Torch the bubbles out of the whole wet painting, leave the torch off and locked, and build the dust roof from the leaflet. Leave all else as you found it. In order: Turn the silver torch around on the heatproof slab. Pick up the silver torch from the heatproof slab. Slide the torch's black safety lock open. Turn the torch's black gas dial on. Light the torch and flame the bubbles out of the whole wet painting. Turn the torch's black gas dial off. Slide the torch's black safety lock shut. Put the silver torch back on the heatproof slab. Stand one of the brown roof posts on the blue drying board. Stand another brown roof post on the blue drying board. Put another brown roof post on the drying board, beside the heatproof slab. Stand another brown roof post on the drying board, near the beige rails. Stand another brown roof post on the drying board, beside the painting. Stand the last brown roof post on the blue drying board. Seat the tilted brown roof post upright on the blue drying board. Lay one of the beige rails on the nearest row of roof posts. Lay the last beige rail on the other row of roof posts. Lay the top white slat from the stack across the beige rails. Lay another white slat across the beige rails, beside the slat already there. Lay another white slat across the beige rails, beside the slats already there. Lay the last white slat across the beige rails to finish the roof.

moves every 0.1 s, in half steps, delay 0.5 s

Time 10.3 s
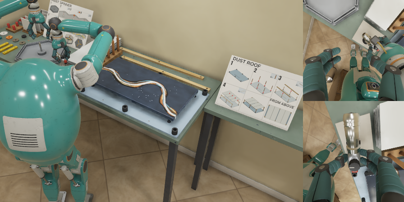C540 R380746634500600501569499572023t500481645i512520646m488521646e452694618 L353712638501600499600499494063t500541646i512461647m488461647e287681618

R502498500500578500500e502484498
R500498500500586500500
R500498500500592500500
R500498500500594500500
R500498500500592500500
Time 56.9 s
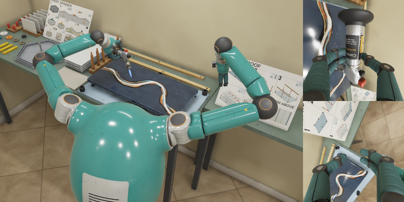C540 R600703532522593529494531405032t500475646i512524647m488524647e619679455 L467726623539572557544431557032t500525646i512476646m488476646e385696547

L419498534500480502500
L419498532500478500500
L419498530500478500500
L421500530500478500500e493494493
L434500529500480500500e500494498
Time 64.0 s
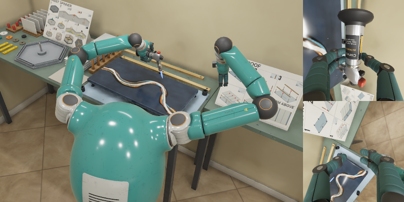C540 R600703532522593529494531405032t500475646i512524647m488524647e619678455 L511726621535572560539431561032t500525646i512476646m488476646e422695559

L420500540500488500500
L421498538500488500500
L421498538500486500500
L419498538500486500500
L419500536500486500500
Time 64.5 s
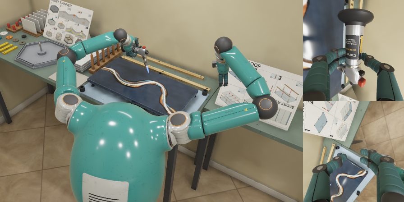C540 R600703532522593529494531405032t500475646i512524647m488524647e619678455 L489726633530572562534431563032t500525646i512476646m488476646e409696557

L417498536500484500500
L417498534500482500500e483492494
L419498534500480500500
L419498534502480500500
L419500532502480500500
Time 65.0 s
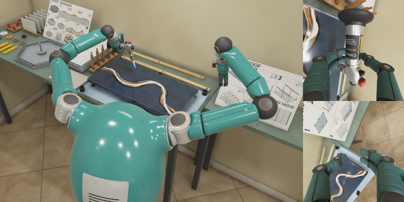C540 R600703532522593529494531405032t500475646i512524647m488524647e619678455 L469726643524572565527431567032t500525646i512476646m488476646e401697555

L421500530500478500500
L428498529500478500500
L457498532500482502500
L489498535500486502500
L524498536500486500500
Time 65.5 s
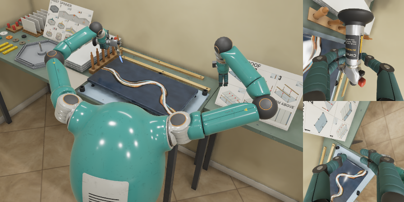C540 R600703532522593529494531405032t500475646i512524647m488524647e619678455 L444726654512572568515431570032t500525646i512476646m488476646e396696553

L547498532500490500500
L565498510500502500500
L573498485502514500500
L577496470502520500500
L579498464500520500500
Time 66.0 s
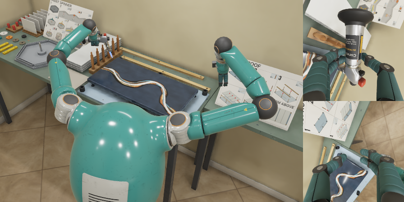C540 R599703532523593529494531405032t500475646i512524647m488524647e619678455 L429726662500572569503431572032t500525646i512476646m488476646e401696555

L585498464500520500500
L583500464500520500500
L583498464500518500500
L583498462500516500500
L583498462500516500500
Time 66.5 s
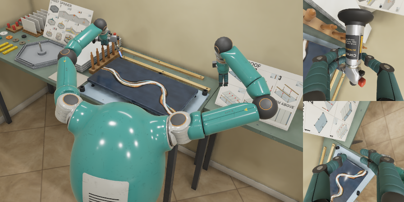C540 R600703532522593529494531405032t500475646i512524647m488524647e619678455 L444726664501572570504430572032t500525646i512476646m488476646e411696557

L581498462500516500500
L580498460500514500500
L578498460500512500500
L580500460500512500500
L580500458500510500500
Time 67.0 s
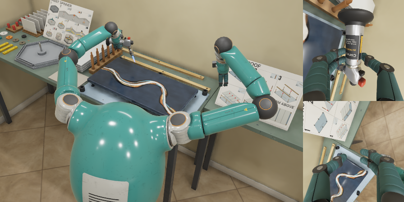C540 R600703532522593529494531405032t500475646i512524647m488524647e619678455 L469726653514572568518430570032t500525646i512476646m488476646e413696558

L580498456500508500500e538490500
L580498456500508500500e540488500
L578498456500508500500
L576500454498506500500
L578496454500506500500
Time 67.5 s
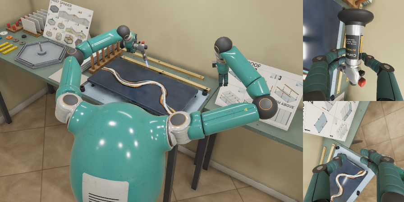C540 R600703532522593529494531405032t500475646i512524647m488524647e619678455 L489726644522572566526430567032t500525646i512476646m488476646e420696559

L578498454
L576500452500504500500
L576498452
L578500450
L576500450
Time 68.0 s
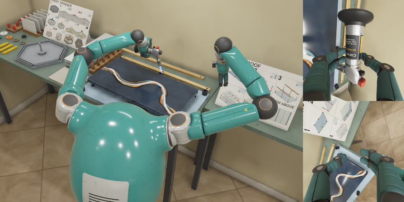C540 R600703532522593529494531405032t500475646i512524647m488524647e619679455 L513726631527572564532431565032t500525646i512476646m488476646e432694559

L575498448
L575498448
L570496451
L560494458500498498500
L536482474
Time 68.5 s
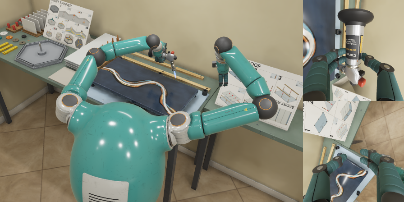C540 R600703532523593529494531405032t500475646i512524647m488524647e619679455 L534726618529572563534431564032t500525646i512476646m488476646e448693556

L507468493
L485448510
L472436517
L473446515
L483464510
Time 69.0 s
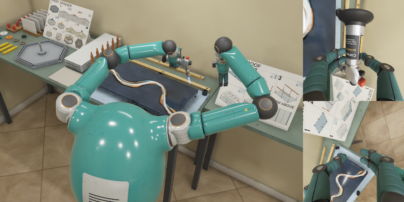C540 R600703532522593529494531405032t500475646i512524647m488524647e619679455 L554726605529572563533431564032t500525646i512476646m488476646e465692550

L492484505
hold
hold
hold
L488500503500504498500
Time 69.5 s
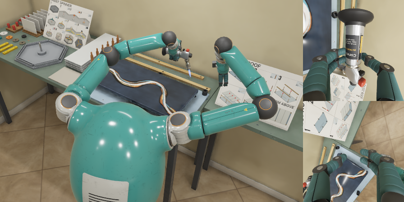C540 R600703532522593529494531405032t500475646i512524647m488524647e619679455 L551713606529572563532431564032t500525646i512476646m488476646e464686549

L473500507498508496500
L445502515491512491500
R496498500 L422504522486518485500
R488498503500498502500 L404506527484522483500
R475496507500496504500 L396508528484524481500
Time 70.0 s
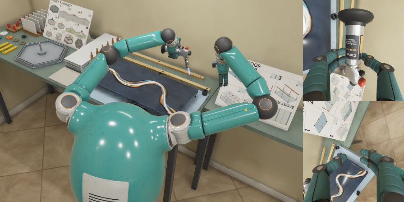C540 R600703532522593529494531405032t500475646i512524647m488524647e619679455 L550711607530572563533431564032t500525646i512476646m488476646e463685549

R451494513501492506500 L394508526484524479500
R430492519499486508500e492486539 L394510522482524480500t500468485i500525491m500525491
R414490523499482512500 L396514508480522478500
R404488525499482514500 L404520487475518474500
R402488526497482514500 L427528457473510470500
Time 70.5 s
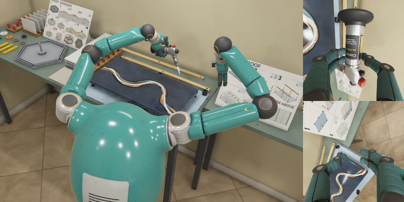C540 R599703532522593529494531405032t500475646i512524647m488524647e619679456 L534712611544573552535433566032t500525646i512476646m488476646e441690557

R404488527497482514500 L449534431473504470500
R402488528500482516500 L471538412471498473500
R402488526500482516500 L487536405472492477500
R402488526499482514500e468486559 L496538400474490476500
R402488528499482514500e464486560 L496538400474492476500
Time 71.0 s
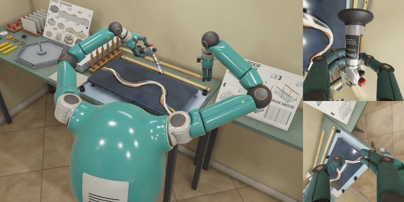C540 R579701538509595531504531405032t500475646i512524647m488524647e616676467 L506716613567568528534438570032t500525646i512476646m488476646e410703558

R402490528499482514500e462490560 L494538400474492476500
R402492528499482514500e459492558 L494538402474492478500
R406496525499482514500 L497534408476492480500
R412504521499486512500 L498530420478494482500
R421516514501490508500 L498520442485496485500e473510472
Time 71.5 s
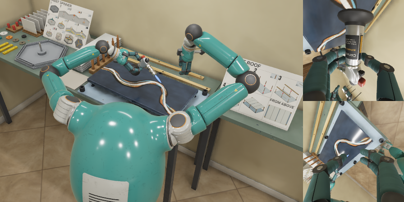C540 R549697546490595530517531406032t500475646i512524647m488524647e609672485 L499726587584553515515452586032t500525646i512476646m488476646e388716549

R431528509501494506500 L498514464491498491500
R440536506 L500506482496498496500
R448542503
R460532500
R474520501 L498498502500502500500
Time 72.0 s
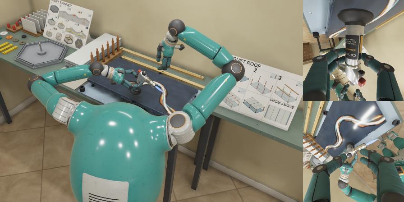C540 R525696553476593526527532409032t500475646i512524647m488524647e597670501 L498734565591540511502469595032t500525646i512476646m488476646e374723538

R486510499
L500498500
R502500500
hold
hold
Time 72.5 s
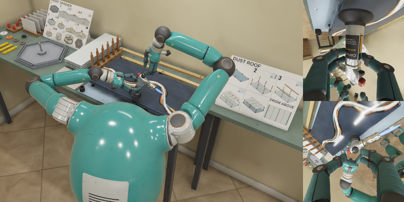C540 R509705554473593526528533410032t500475646i512524647m488524647e590672509 L498736560592537511499474597032t500525646i512476646m488476646e372724536

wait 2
R498510500500498500500t500501500i500499500m500499500
R496520502
R494530505
R493532507
R493530507
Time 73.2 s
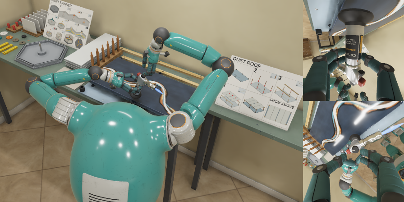C540 R508706554473593526528533410032t500475646i512524647m488524647e589672510 L498736560592537510500474596032t500525646i512476646m488476646e372724536

R494522505
R496512502
hold
hold
Rt500504500i500495500m500496500
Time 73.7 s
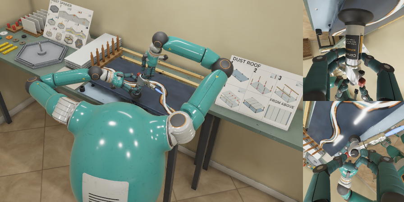C540 R507713556473593525529533410030t500476646i512523647m488523646e589675512 L498736560592537510500474596032t500525646i512476646m488476646e372724536

Rt500505500m500495500
Rt500505500i500495500
Rt500505500i500495500m500495500
Rt500505500i500495500m500495500
Rt500505500i500495500m500495500
Rt500505500i500494500m500495500
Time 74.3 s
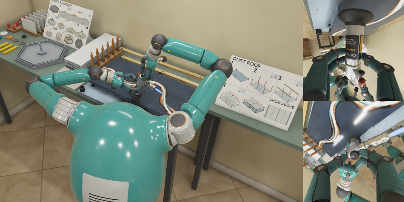C540 R506715556473593526529533410026t500478646i512521647m488521647e589676513 L498736560592537510500474596032t500525646i512476646m488476646e372724536

Rt500501499i500498499m500499499
Rt500509496i500493497m500494497
Rt500517492i500487494m500488495
Rt500521490i500483493m500484494
hold
Rt500520490
hold
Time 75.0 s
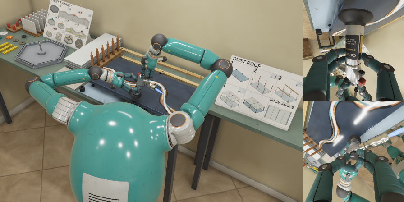C540 R506715556473593526529533410014t500484646i512515648m488515647e589676513 L498736560592537510500474597032t500525646i512476646m488476646e372724536

hold
R500500500498508504500
R500500500495518507500
R502500500489536509500
R502500500485552514500
R500500500481562516500
R500500500480570518500 L500500500500498500500
R502500500478572520500
R502500500478572520500e503484490
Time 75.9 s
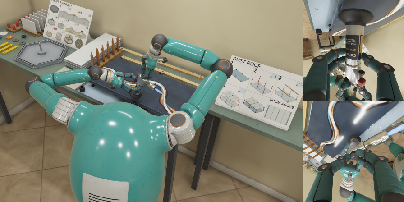C540 R506715556472593525519531407010t500486645i512513646m488514646e589676512 L498736560592537510500474597032t500525646i512476646m488476646e372724536

R502500500478572518500
R500498498478572518500
R500498500480566518500
R502500500483560516500
R502500500487544511500
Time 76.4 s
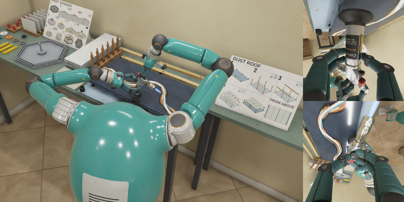C540 R507715556472592526457512410010t500486645i512513646m488513646e589674511 L498736560592537510500474597032t500525646i512476646m488476646e372724536

R500500498491528507500t500515493i500488495m500488495
R500500500496514504500t500505498i500497499m500495498
Rt500499500i500502500m500499499
Rt500498500i500503500m500501499
Rt500497500i500504500m500502499
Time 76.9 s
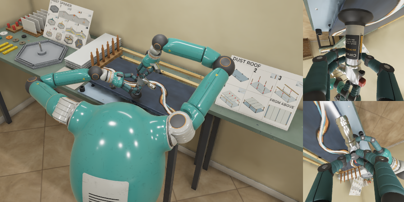C540 R507715556472593526416490447010t500486645i512513646m488513646e589671509 L498736560592537510500474597032t500525646i512476646m488476646e372724536

Rt500496500i500505500m500503500
Rt500493500i500507500m500505500
Rt500495500
Ri500503500
hold
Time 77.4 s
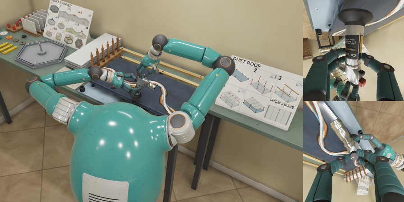C540 R507715556472592526410485458014t500484645i512515646m488516646e589670509 L498736560592537511499474597032t500525646i512476646m488476646e372724536

R500498498
R502490498
R502480498
R493474507
R480476518
R470490527
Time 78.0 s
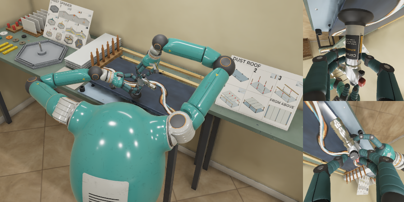C540 R507715556472592526410485458027t500478645i512521646m488521646e589670509 L498736560592537511499474597032t500525646i512476646m488476646e372724536

R470506527
R478524520
R485538514
R489544511
R489542509
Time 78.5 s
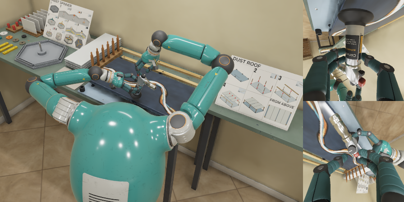C540 R505710557472592526410485458027t500477645i512521646m488521646e587669510 L498736559592537511499474597032t500525646i512476646m488476646e372724536

R489534507
R492528505
R496516502
hold
hold
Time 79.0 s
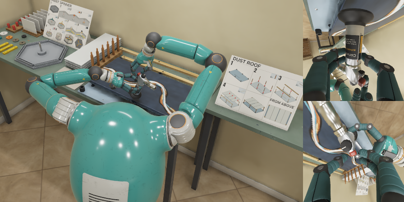C540 R500716562472592526410485458027t500477645i512521646m488521646e582671515 L498736560592537511499474597032t500525646i512476646m488476646e372724536

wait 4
R502500500498500500500
Rt500503500i500496500m500497500
Rt500504500m500496500
Ri500495500
R500502500t500504500i500495500m500496500
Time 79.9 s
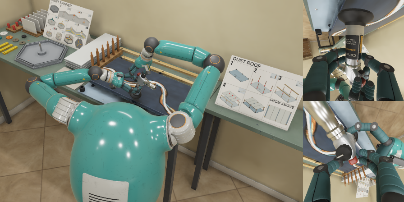C540 R498723564472592526410485458027t500477645i512521646m488521646e581674517 L498736560592537511499474597032t500525646i512476646m488476646e372724536

Rt500504500i500495500m500496500
Rt500504500i500495500m500496500
Rt500504500i500495500m500496500
Rt500504500i500495500m500496500
Rt500504500i500499500m500496500
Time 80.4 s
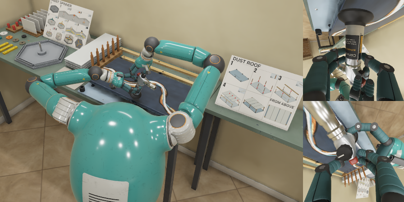C540 R498723564472593525410484458020t500481645i512518646m488518646e581674517 L498736560592537511499474597032t500525646i512476646m488476646e372724536

Rt500499500m500496500
Ri500501499m500496500
Rm500496500
Rm500496500
Rm500496500
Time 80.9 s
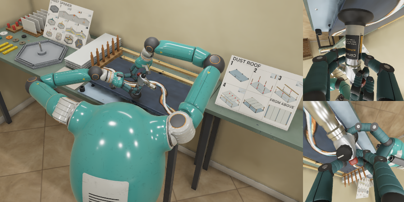C540 R498723564472593525410484458008t500487645i512512647m488512646e581674517 L498736560592537511499474597032t500525646i512476646m488476646e372724536

Rt500510496i500492497m500493497
Rt500522489i500483493m500486492
Rt500529483i500476489m500480488
R500498500t500525485i500476488m500485491
Ri500475487
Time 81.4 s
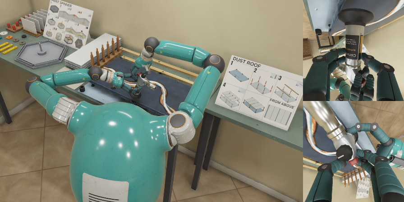C540 R498723564472593525410484458007t500485645i512513646m488507646e581674517 L498736560592537511499474597032t500525646i512476646m488476646e372724536

R502494498t500523486i500474487m500489494
R502488498 L500500500
R504486496
R504488496
R502492498
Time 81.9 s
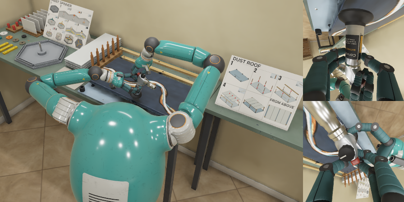C540 R498723564472593525410484458000t500491643i512512646m488496641e581674517 L498736560592537511499474596032t500524645i512475646m488475646e372724536

Rt500518490i500480491m500492495
Rt500506497i500493497m500497498
Rt500499500i500501500m500501500
Rt500498500i500502500m500502500
Rt500498499i500503500m500503500
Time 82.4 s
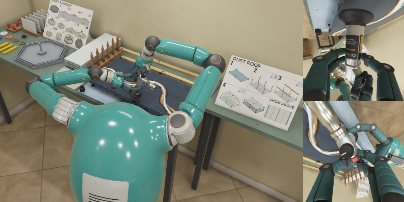C540 R499721563472593525410484458000t500491643i512512646m488496642e581673516 L498736560592537511499474596032t500524645i512475646m488475646e372724536

Rt500497499i500504500m500504500
Rt500491500i500509500m500518503
Rt500488501i500507500m500519504
Rt500491502i500503500m500517504
Rt500498501
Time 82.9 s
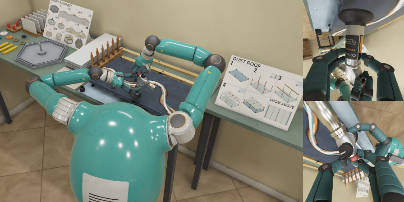C540 R499721563472593525411484458001t500488644i512514646m488498642e581673516 L498736560592537511499474596032t500524645i512475646m488475646e372724536

Rm500505501
R504490498
R506478495
R509462491
R513450489e504476483
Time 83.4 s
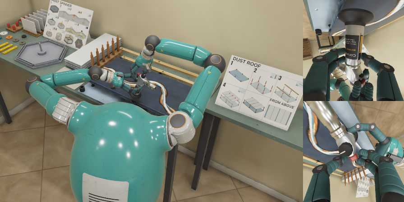C540 R499720563472593525410484458026t500476645i512522646m488517646e581673516 L498736560592537511499474597032t500524645i512475646m488475646e372724536

R515444488e504470480
R513444489
R511458489
R507472493
R504486498
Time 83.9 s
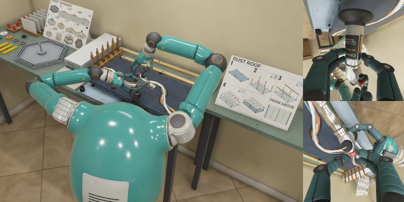C540 R500714562472593525411484458026t500478645i512521646m488520646e582671515 L498736560592537511499474597032t500524645i512475646m488475646e372724536

hold
R500500500
hold
hold
B501502500
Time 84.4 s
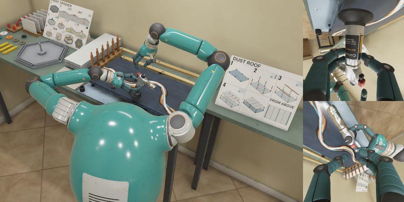C540 R503703559472593525410484458026t500478645i512521646m488520646e583666510 L498736560592537511499474597032t500524645i512475646m488475646e372724536

B502504501
B504507502
B506510502
B507513503
B508516503
B510519504
B511521504
B512523505
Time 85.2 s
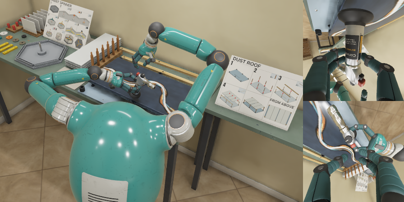C540 R502703560472593525411484458026t500478645i512521646m488520646e582665512 L497736560592537511499474597032t500524645i512475646m488475646e370724537

R500500500 B514525505
B515528506
B516530507
B517532507
B518534507
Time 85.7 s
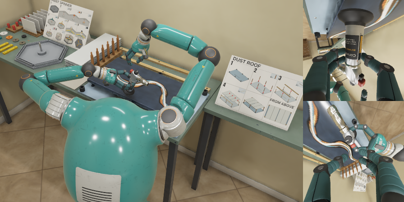C540 R494703566471593525411484457026t500478645i512521646m488520646e573665520 L488736567592537512498474596032t500524645i512475646m488475646e361724542

B519535507
B519536508
B520537508
B520538508
B521539508
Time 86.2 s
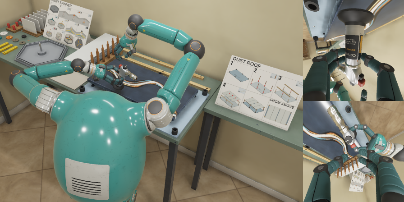C540 R478703578471593524412484455026t500478645i512521646m488520646e558665533 L473736578592537514496474596032t500524645i512475646m488475646e346724551

B521539508
B521540508
B521540509
B521540509
B521539508
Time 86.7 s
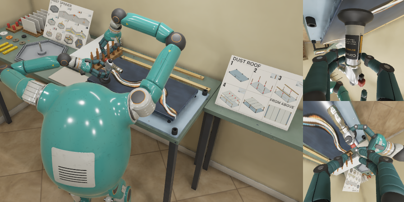C540 R455703594470593523414484452026t500478645i512521646m488520646e539665550 L450736594591537517493474596032t500524645i512475646m488475646e326724562

B520538508
B520537508
B519536508
B519535507
B518534507
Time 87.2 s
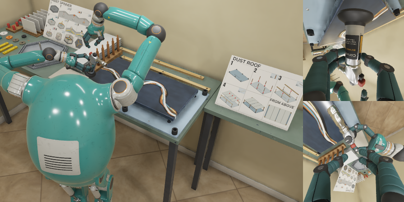C540 R432703609470593522415484449026t500478645i512521646m488520646e517665568 L426736608591537520490474596032t500524645i512475646m488475646e304724572

B517533507
B516531507
B515528506
B514526505
B513524505
